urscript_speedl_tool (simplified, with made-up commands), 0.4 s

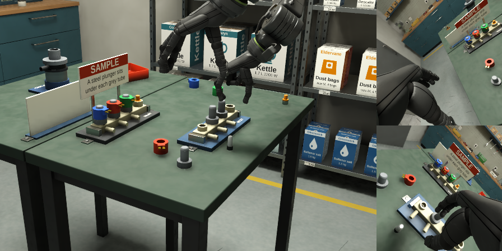R 116 327 998, 0 100 0, -92 0 38, 45, tips 12 11 104, 20 68 105, 6 68 105, -9 34 55, -18 32 50. L 16 187 727, 0 100 0, 95 0 -32, 81, tips 13 10 103, 18 -89 104, 3 -90 105, -11 -90 102, -24 -88 86. Base. Camera 447, 1 37 93, 100 -2 0

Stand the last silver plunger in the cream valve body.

right: speedl(in_tool([0.006, -0.006, -0.003, -0.01, -0.01, 0.00]), a=5)
right: rq_move(112)
right: set_thumb([0.000, 0.000, 0.000])
right: set_index([0.000, 0.000, 0.000])
right: set_middle([0.000, 0.000, 0.000])
right: set_ring([0.000, 0.000, 0.000])
right: set_little([0.000, 0.000, 0.000])
left: speedl(in_tool([-0.007, 0.006, -0.001, 0.00, 0.00, 0.00]), a=5)
left: rq_move(0)
left: set_thumb([0.000, 0.000, 0.000])
left: set_index([0.000, 0.000, 0.000])
left: set_middle([0.000, 0.000, 0.000])
left: set_ring([0.000, 0.000, 0.000])
left: set_little([0.000, 0.000, 0.000])
set_base([0.002, -0.001, 0.001])
